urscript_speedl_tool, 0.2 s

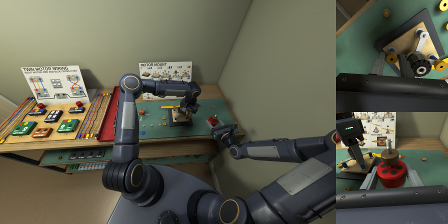R 276 585 388, -26 26 93, 96 0 27, 57. L 133 617 461, 0 100 0, -81 0 58, 31. Base. Head 20 52. Camera 716, 0 79 62, 100 0 0

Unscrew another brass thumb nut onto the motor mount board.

speedl(in_tool([0.000, 0.000, 0.000, 0.00, 0.00, 0.00]), a=5) # right
rq_move(145) # right
speedl(in_tool([0.000, 0.000, -0.002, 0.01, 0.02, 0.05]), a=5) # left
rq_move(255) # left
set_base([0.000, 0.000, 0.00])
set_head([0.00, 0.00])
